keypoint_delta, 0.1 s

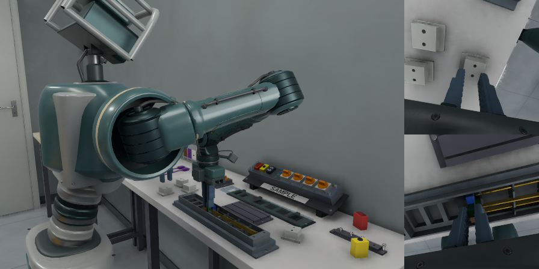R 15 387 920, 0 100 -1, 57 -1 -82, 11. L -139 377 1130, 1 100 1, -78 1 -62, 22. Base. Camera 1288, 0 18 98, 100 1 0

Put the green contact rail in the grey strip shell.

R501501498490499516507500491 L500500500
